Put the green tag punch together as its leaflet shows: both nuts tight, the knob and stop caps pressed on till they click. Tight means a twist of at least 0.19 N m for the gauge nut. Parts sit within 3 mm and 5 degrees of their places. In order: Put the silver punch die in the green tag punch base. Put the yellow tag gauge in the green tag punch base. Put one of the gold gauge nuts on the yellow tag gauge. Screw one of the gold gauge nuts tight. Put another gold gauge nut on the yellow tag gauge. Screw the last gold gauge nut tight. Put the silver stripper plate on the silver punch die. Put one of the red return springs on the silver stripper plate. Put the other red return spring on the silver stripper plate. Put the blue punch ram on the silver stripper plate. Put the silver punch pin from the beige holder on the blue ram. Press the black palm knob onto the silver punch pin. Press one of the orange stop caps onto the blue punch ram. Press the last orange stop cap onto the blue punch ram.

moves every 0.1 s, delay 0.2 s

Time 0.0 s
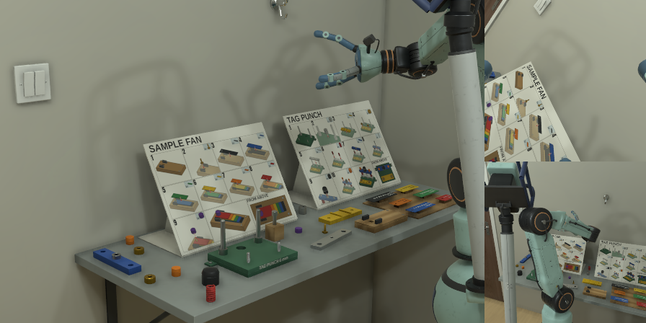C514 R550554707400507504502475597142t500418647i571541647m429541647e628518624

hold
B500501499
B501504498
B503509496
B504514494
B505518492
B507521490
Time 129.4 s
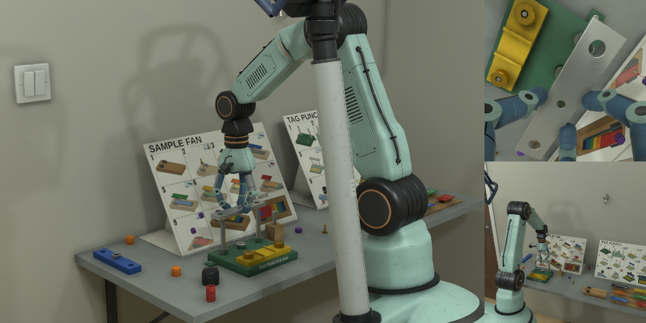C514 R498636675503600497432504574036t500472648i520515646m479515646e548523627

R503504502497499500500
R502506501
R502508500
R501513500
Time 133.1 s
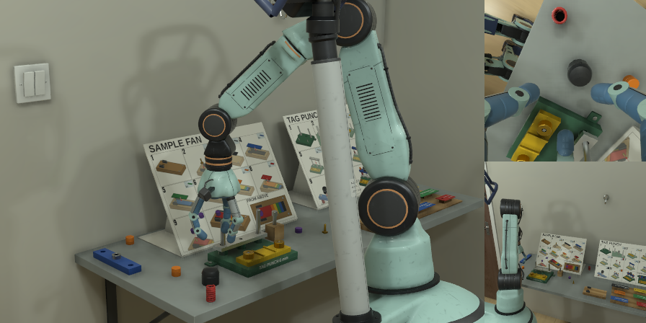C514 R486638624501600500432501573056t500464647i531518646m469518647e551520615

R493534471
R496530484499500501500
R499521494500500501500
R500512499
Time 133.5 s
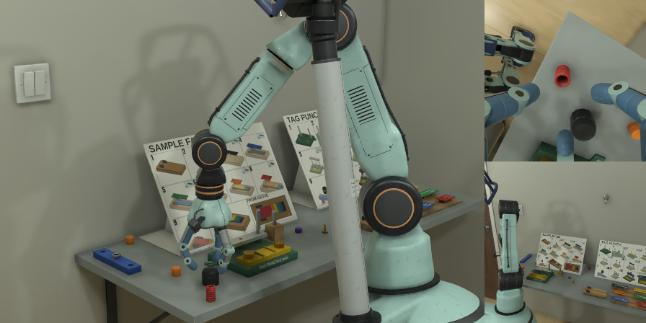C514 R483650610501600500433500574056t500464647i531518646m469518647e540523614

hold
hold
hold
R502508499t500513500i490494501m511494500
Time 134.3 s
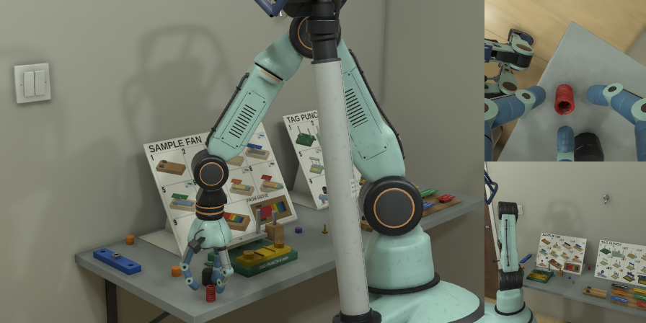C514 R483659609500600499432500573036t500475647i524514647m478513647e534526614

Rt500507497i491495496m508495496
R500500500t500503500i496497500m504498500
Rt500503501i497498501m502499501
Rt500500499i499499500m501499500
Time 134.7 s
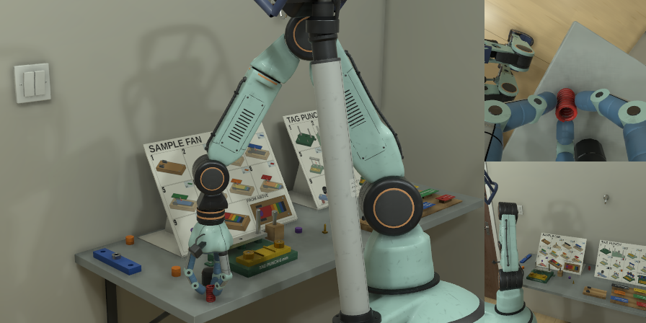C514 R484660609500600499432500573018t500483645i515509645m485508645e534526614

Rt500505497i491495495m508495495
Rt500510494i486492490m514492491
Ri486492491
Ri487493492
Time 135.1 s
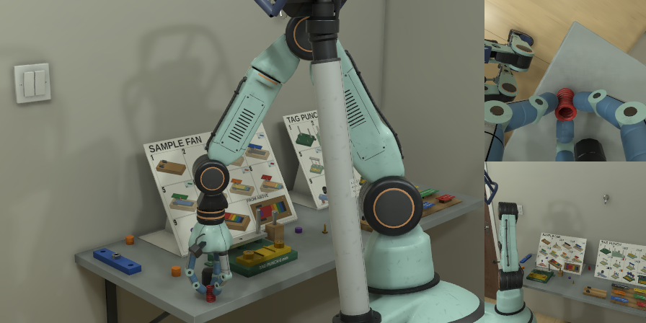C514 R484660609500600499432500573017t500484646i514508646m486508646e534526614

Ri488493493
hold
R500499500
R500493500
R500484501500501500500
R501471504500506500500
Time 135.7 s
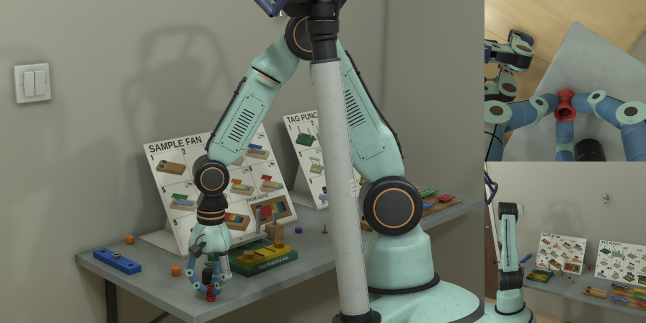C514 R484659609500600499432501573015t500484645i514508645m486507645e535525614

R501461508500511500500
R502455517500514500500
R502457527500514500500
R503464538500515499500
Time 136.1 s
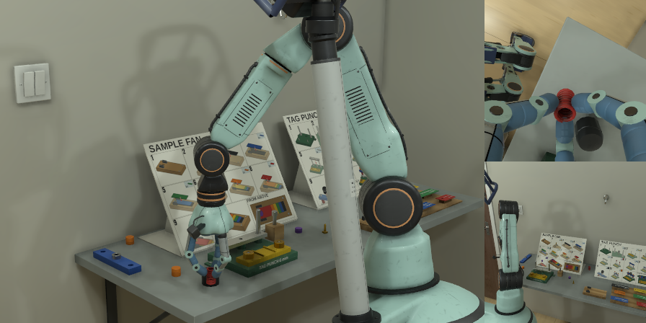C514 R484645611499600500441500580015t500484645i514508645m486507645e548520614

R503471545500515499500
R503479550500515500500
R503486552501515500500
R503491555501516499500
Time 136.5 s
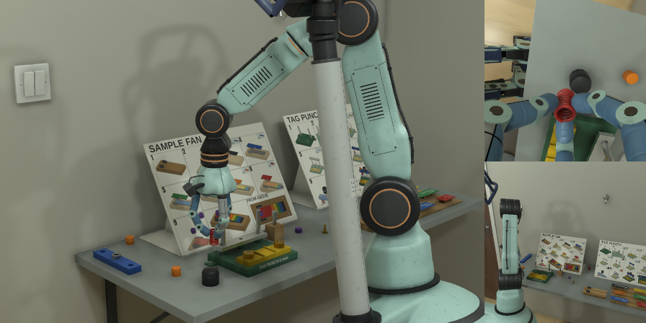C514 R485631628499600499460501592015t500484645i514508645m486507645e557518615

R504496555501515499500
R504501553501514499500
R503504548501513500500
R501510533501510500500
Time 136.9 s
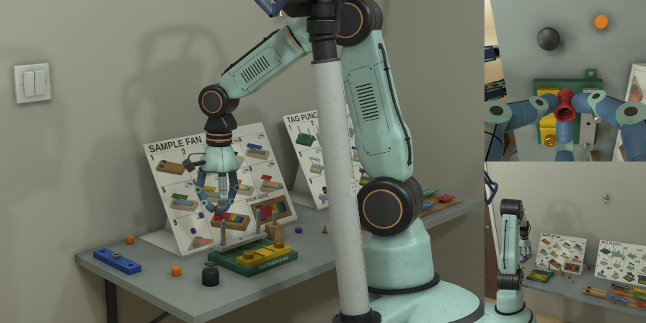C514 R487627651500600499482501598015t500484645i514508645m486507645e553520619

R501513517501506500500
R500509506
hold
R500501500501500500500
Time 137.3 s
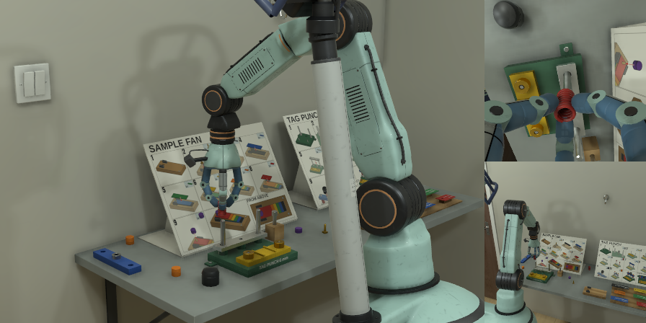C514 R488631663499600499495501600015t500484645i514508645m486507645e550522623

hold
hold
R501503501500500499500
R501506501
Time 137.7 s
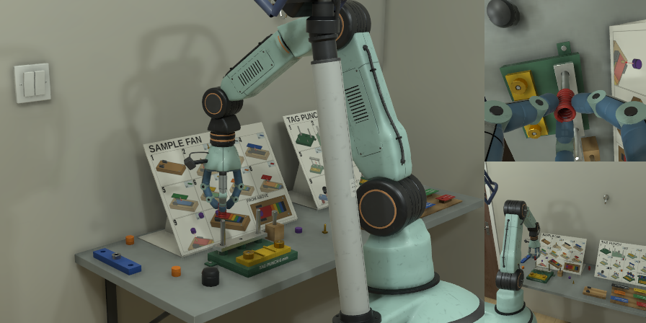C514 R488631664499600500495500600015t500484645i514508645m486507645e550522623

R501507501
R501508500
R500511500
R500514500
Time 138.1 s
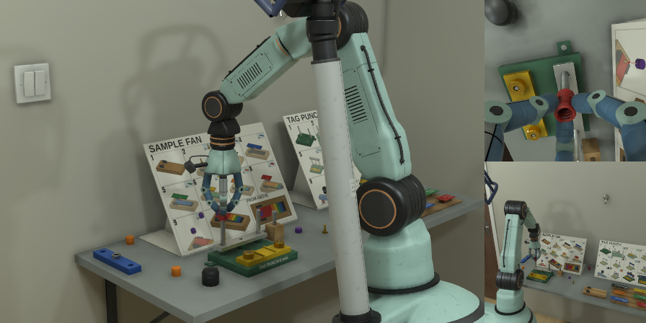C514 R489634664500600500495500600015t500484645i514508645m486507645e548522624

R500517500
R500521500
R500522500
R500521500
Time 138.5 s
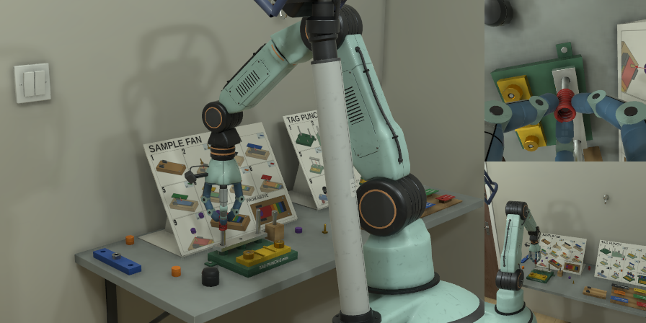C514 R489642664500600500495500600015t500484645i514508645m486507645e545524626

R500517500
R500512500
R500506500
hold
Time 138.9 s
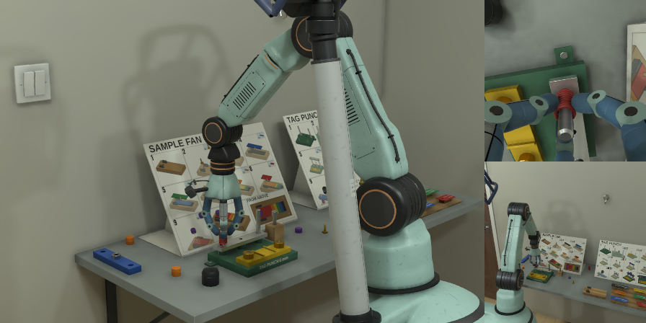C514 R489649664500600500495500600015t500484645i514508645m486507645e541526629

hold
Rt500505498i494496497m506497497
Rt500499500i499500500m501500500
Rt500498500i502501500m498501500
R500501500t500497500i503501500m497501500
R500495500i502501500
R500486500
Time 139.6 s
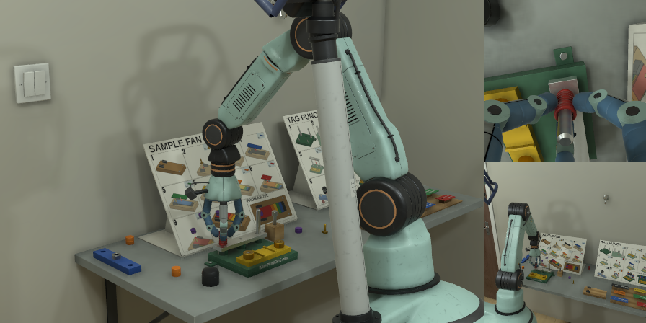C514 R489650664500600500495500600020t500482645i516509645m485508645e541526629

R501473500t500498501i501501501m498501501
R503462502500499500500t500497501i502502501m498502501
R512464515500492500500t500497501i503502501m498502501
R522473530499486500500m498502501
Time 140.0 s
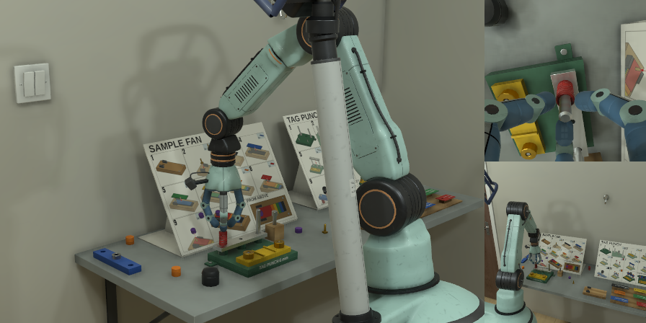C514 R489639664500600500494500600024t500480646i517510646m482509646e546523625

R529485540499483500500t500498501
R533494544500483500500
R533499544501483500500t500499500
R533501545501482500500
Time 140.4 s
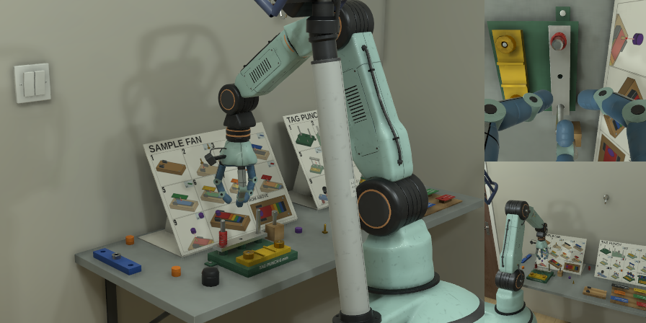C514 R501631680499600499471501596029t500477647i519511646m481511646e551522626

R534502545501482500500
R534503545501483500500
R534504545501483500500
R533506544501483499500
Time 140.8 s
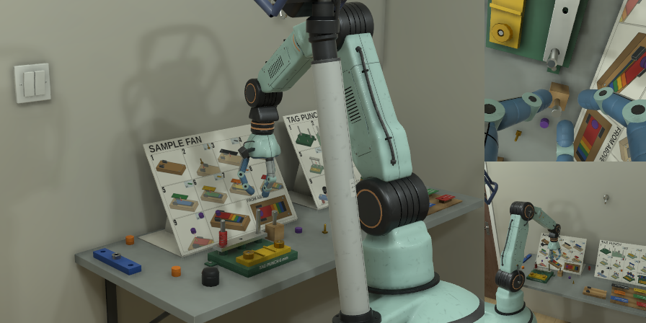C514 R516631699498600498447500585029t500477646i520511646m481511647e552524633

R533507545501483499500
R533509545501483500500
R533511544501483500500
R533513544501482500500
